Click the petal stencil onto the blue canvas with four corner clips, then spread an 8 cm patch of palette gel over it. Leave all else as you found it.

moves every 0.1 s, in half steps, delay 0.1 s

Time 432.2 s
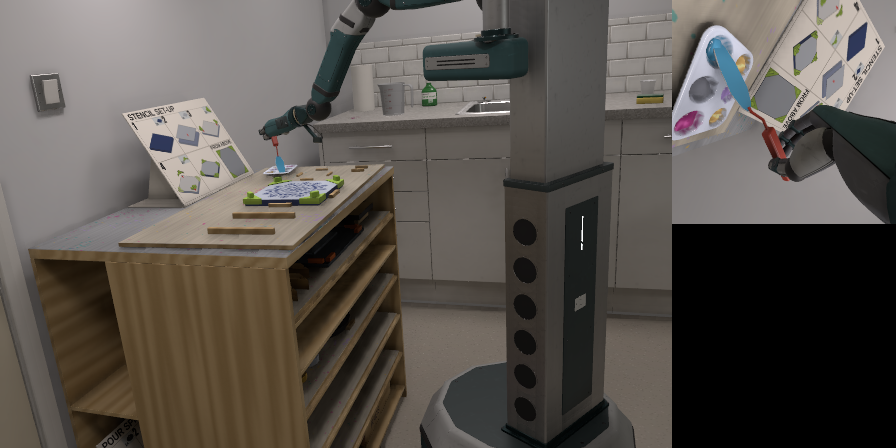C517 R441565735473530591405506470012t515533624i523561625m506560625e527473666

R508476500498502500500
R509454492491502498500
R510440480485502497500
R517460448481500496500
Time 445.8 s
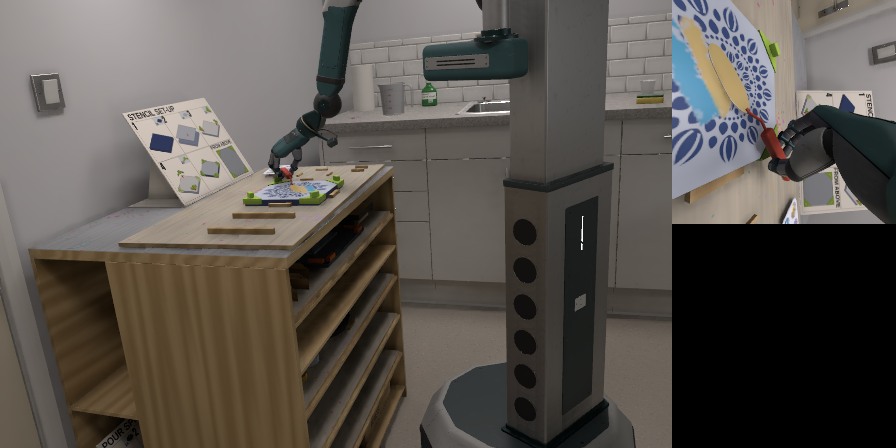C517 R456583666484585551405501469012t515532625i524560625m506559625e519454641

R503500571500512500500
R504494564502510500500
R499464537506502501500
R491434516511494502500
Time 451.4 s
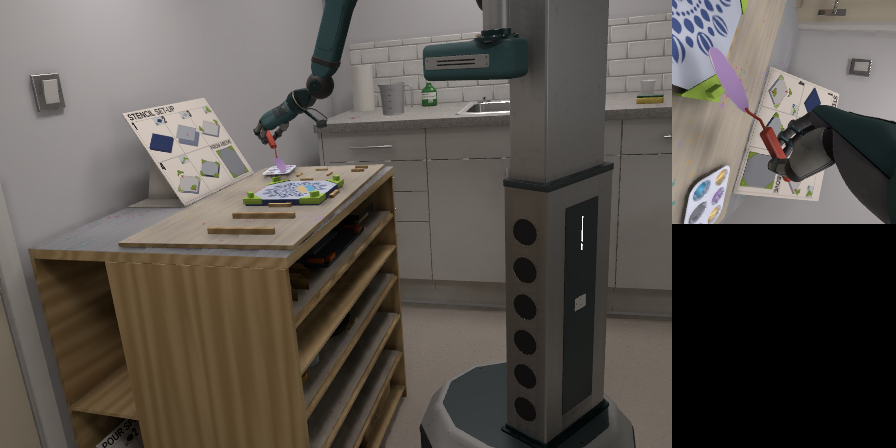C517 R445561682467563570409501457012t516532624i524561625m506559625e524446647

R518512393486490492500
R517520399486492492500
R518532413484494491500
R515550450484502491500
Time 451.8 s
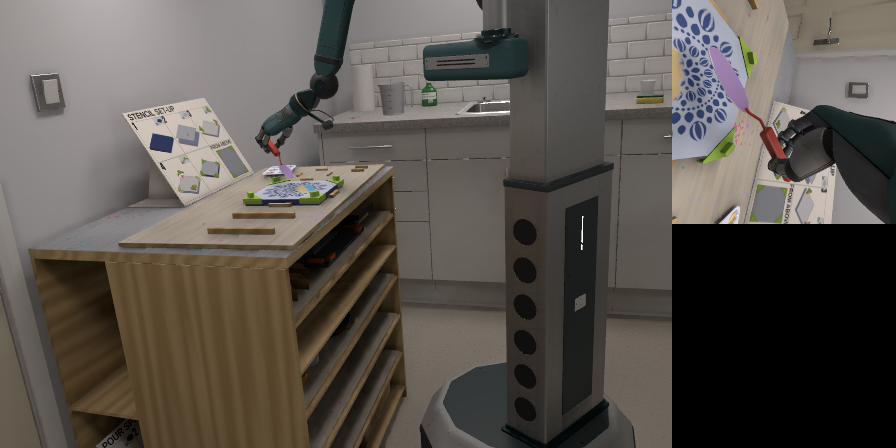C517 R449565660467572561412501452012t516532624i524561625m506559625e523442637

R512560486484508491500
R506544501489508494500
R504520501
hold
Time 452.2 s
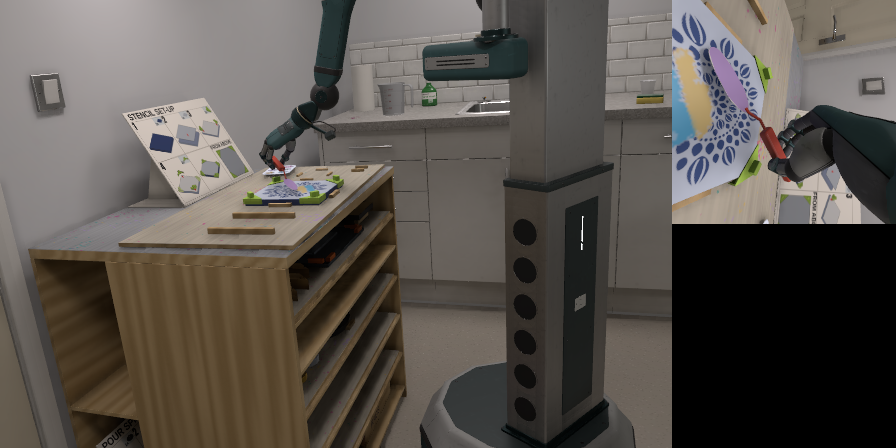C517 R451575656473579556411501455012t516532624i524561625m506559625e520448636

hold
hold
R505514505496504499500
R510526508491508498500
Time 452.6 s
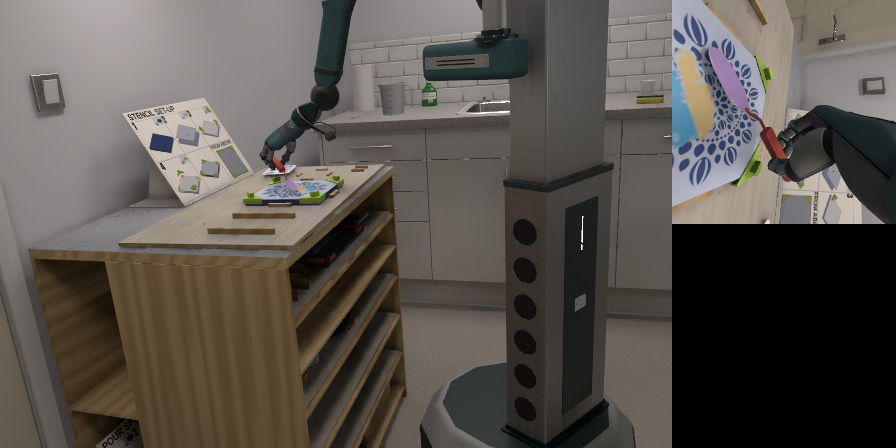C517 R451575656473579556410501455012t516532624i524561625m506559625e520448636

R512534510491510496500
R511530516491510496500
R511518535493512497500t499519493i498493497m500489495
R507506556498512498500
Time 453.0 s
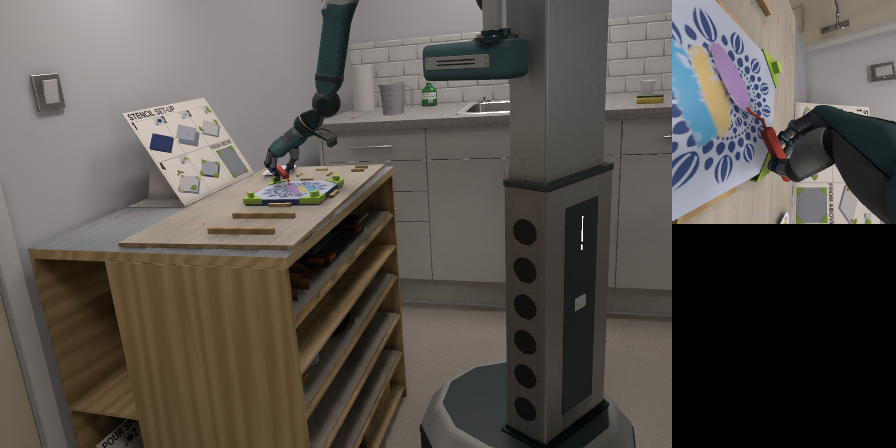C517 R454582660480583552407501463012t516532624i524561625m506559625e519453639

R505500568500512500500
R503500571500512500500
R505500570500512500500
R504498564500512500500
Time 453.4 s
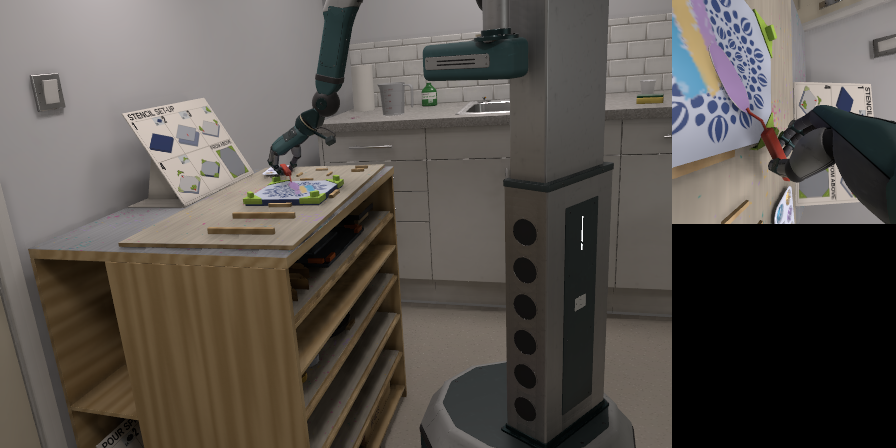C517 R455582673485583553404501471012t515532624i523560624m506559625e520454644

R498498541
R490500512
R491500473502494502500
R494498446502490502500
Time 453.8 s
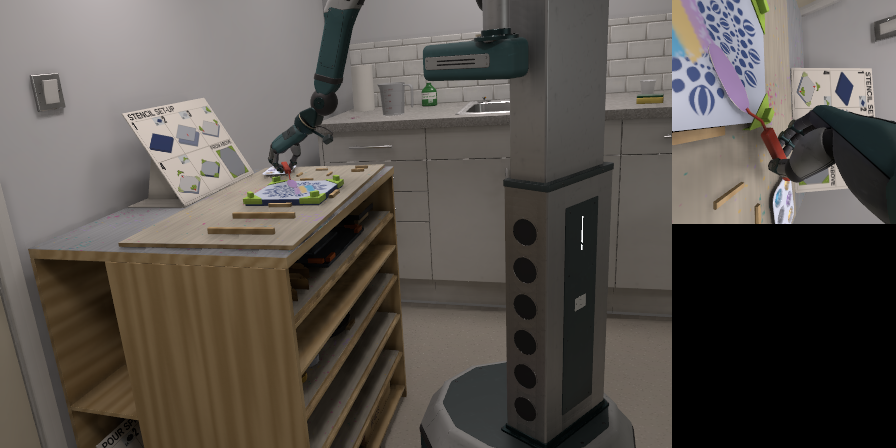C517 R454582679487583554403501474012t515532624i523560624m506559625e521455648

R497498433500488500500
R497500431500488500500
R497500431500488500500
R495500434500488500500
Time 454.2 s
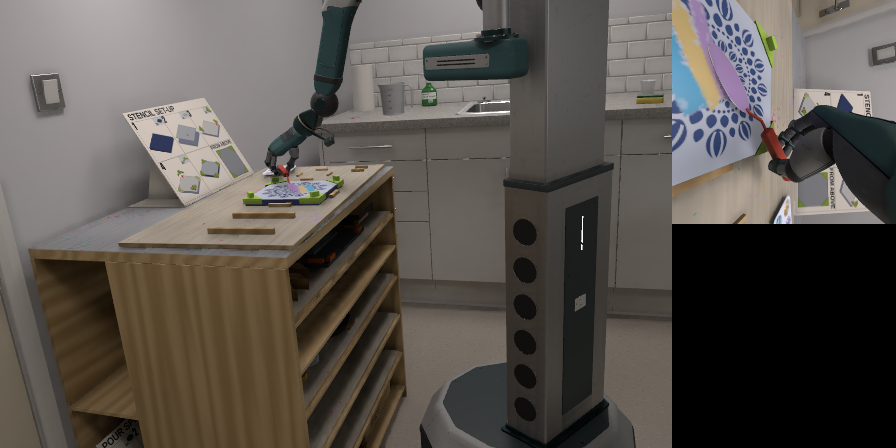C517 R453582665482583553406501466012t515532624i523560624m506559625e519454642

R491500455500492500500
R489500486
R492500524500504500500
R500500553500510500500i500494499
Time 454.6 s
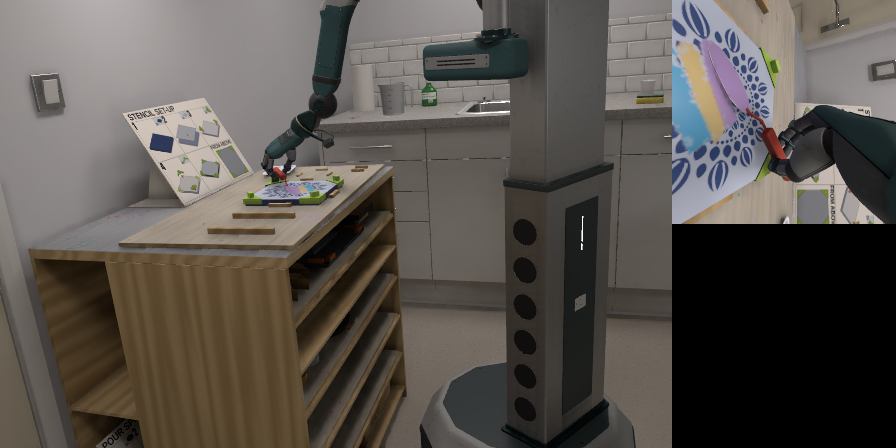C517 R451582659479583552408501462012t515532624i523560624m506559625e518454637

R503500567500512500500
R505500568500512500500
R505500568500512500500
R504500564500512500500
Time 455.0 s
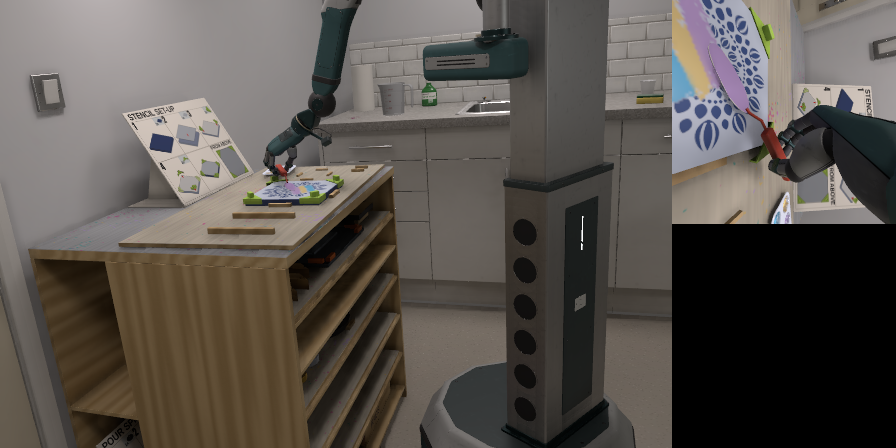C517 R452582672484583553405501470012t515532624i524560625m506559625e519455644

R498498543
R490498512
R491500473500494500500
R494500446500490500500
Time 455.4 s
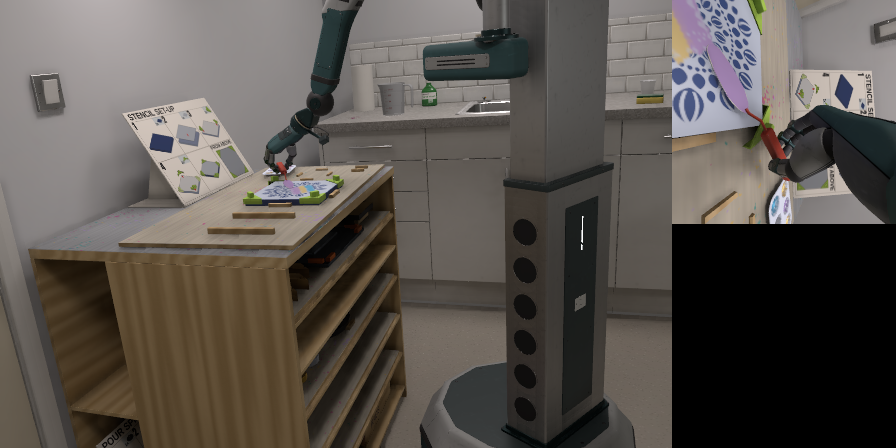C517 R451582678486583554404501473012t515532624i524560625m506559625e520456647

R498500435500488500500t501519494
R499500431500488500500
R499502429500486500500
R496494436502486500500
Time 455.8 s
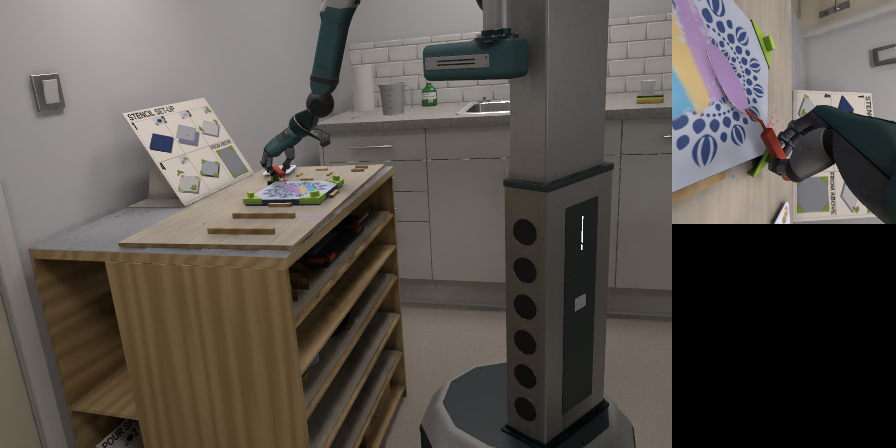C517 R450582665481583552406501465012t515532624i524560625m506559625e519455641

R491462455504488501500
R490432481509490504500
R492430524514494508500
R495446560516500507500
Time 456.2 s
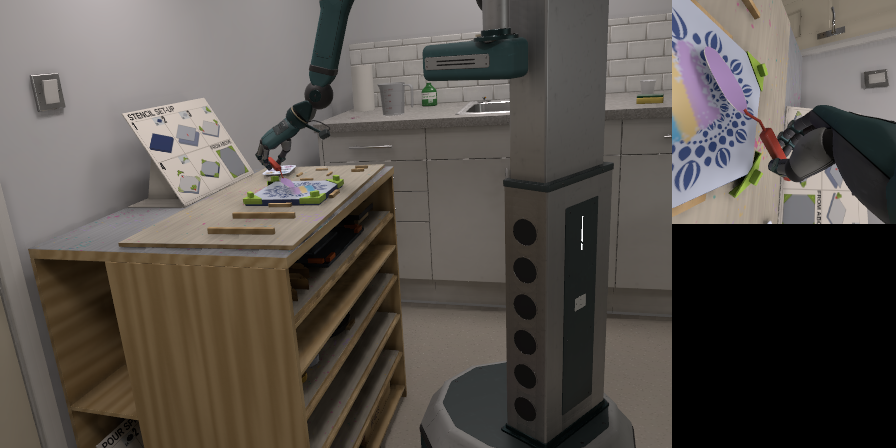C517 R448573658475580555410501457012t515532624i524560625m506559625e519449636

R499468590516506507500
R499482604516508507500
R501488610516510509500
R503488611518510509500
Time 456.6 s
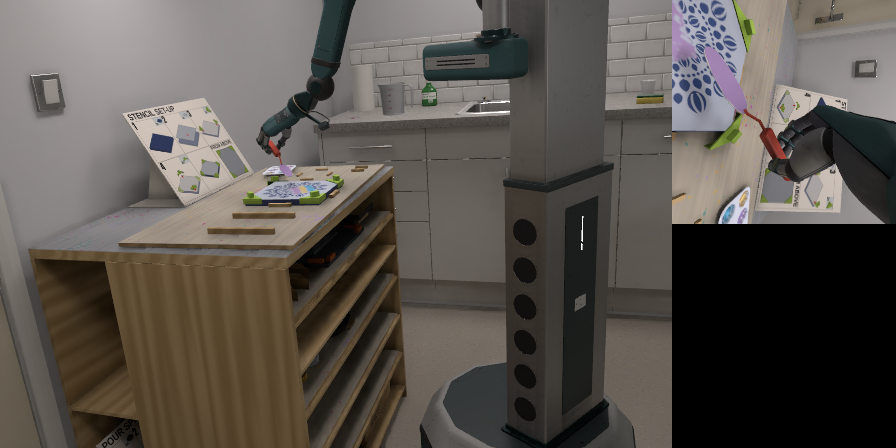C517 R447566677473572564408501461012t515532624i524560625m506559625e523446643

R503488611518508507500
R503486611517508505500t502520494
R503488611517508505500
R503488611520508506500
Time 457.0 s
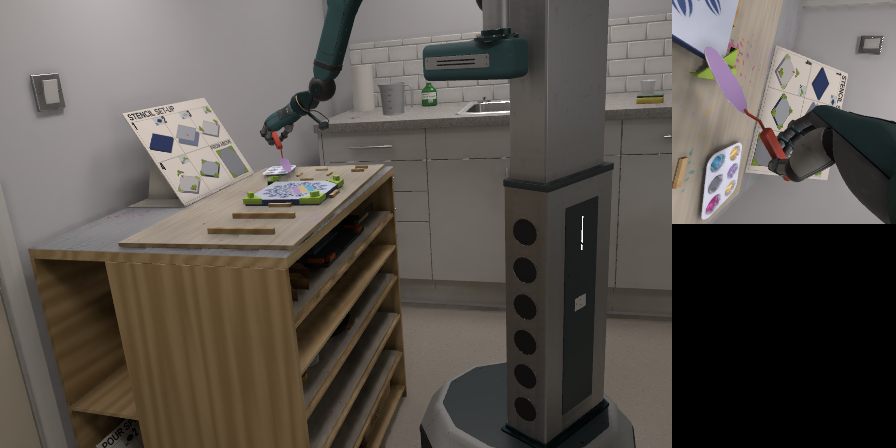C517 R448563700475562574406501467012t515532625i524560625m506559625e525449653

R501488612520508506500
R501488604517508505500
R502494565511506502500
R503496524
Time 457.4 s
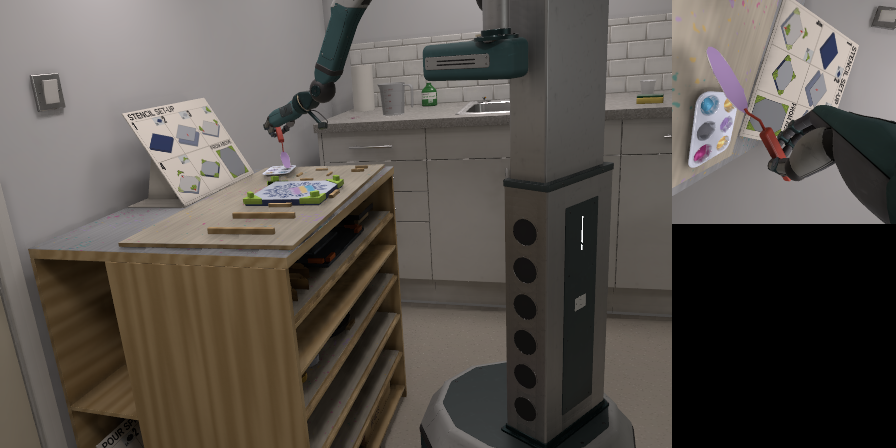C517 R448561722477552583404501472012t516532625i524561625m506559625e528456661

hold
hold
R500496545508504500500
R501492589516506501500
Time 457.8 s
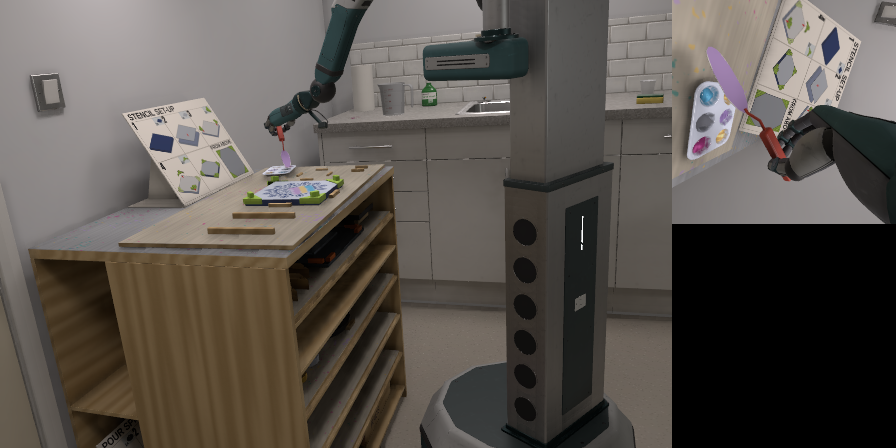C517 R448560724477550583404502473012t516532625i524561625m506559625e528456663

R501490610519508503500
R501490610519508503500
R500488606518508501500
R500488598518506501500
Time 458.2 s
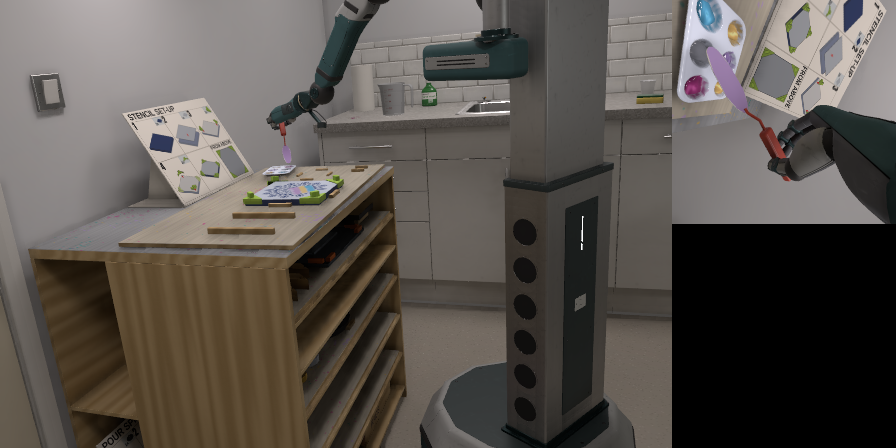C517 R448558747482539590402504479012t516532625i524561625m506559625e531465670

R502492563513504502500
R501498526506502501500
hold
hold
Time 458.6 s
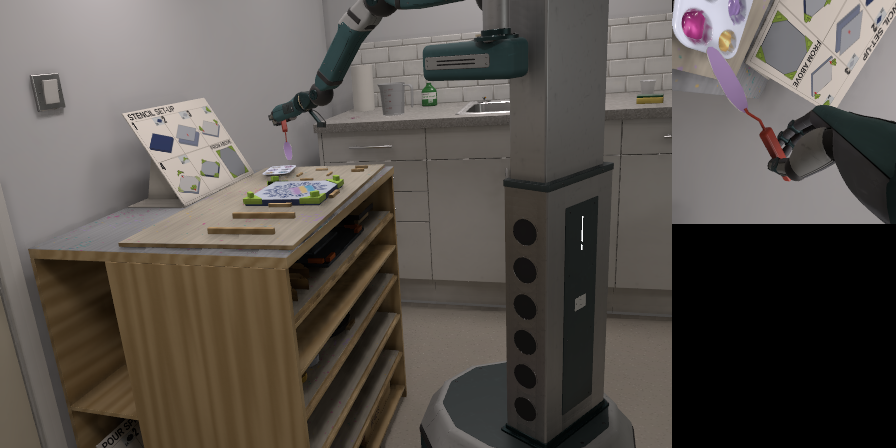C517 R449556758484532593402505481012t516532625i524561625m506559625e533473674

hold
hold
R531508472488504500500
R564520443474508501500i498493497
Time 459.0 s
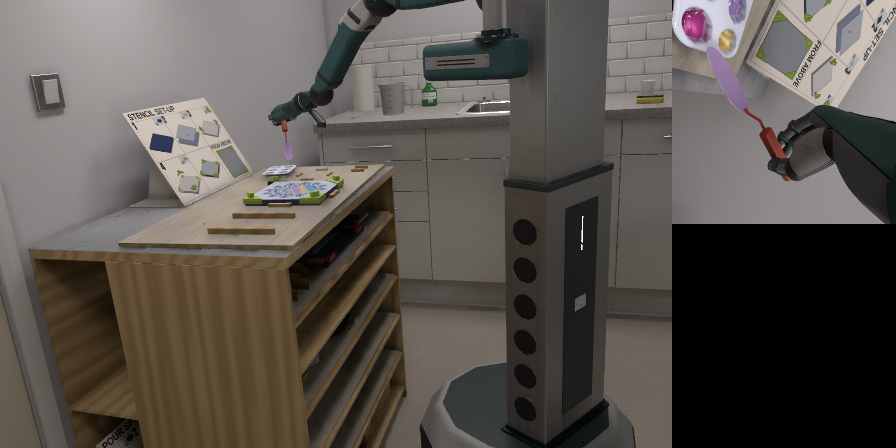C517 R449557758484533593402505481012t516532625i524561625m506559625e533473674

R582524429468510502500
R585524431468512502500
R583526433468512502500
R583528433467514500500
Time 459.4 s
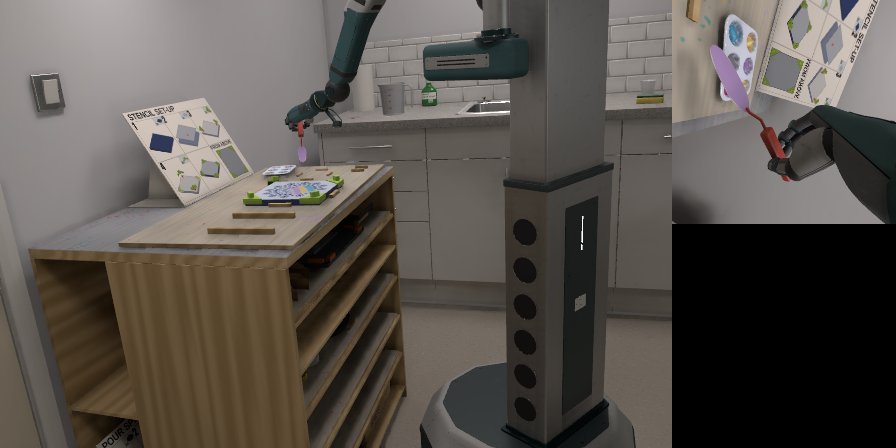C517 R466562743489552585401500488012t516532625i523561625m506559625e535459672

R583528433467514500500
R583526433469516500500
R583528433469516500500
R583528433469518500500
